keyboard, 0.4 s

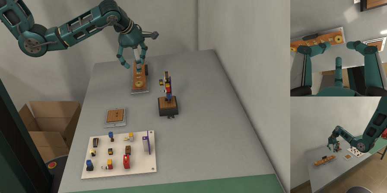R -99 498 911, 1 100 1, -67 1 -74, 47, tips 0 -32 152, 28 16 153, -28 16 152. Base. Camera 622, -7 58 81, 99 12 0

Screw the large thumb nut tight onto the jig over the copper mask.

> r4 x1
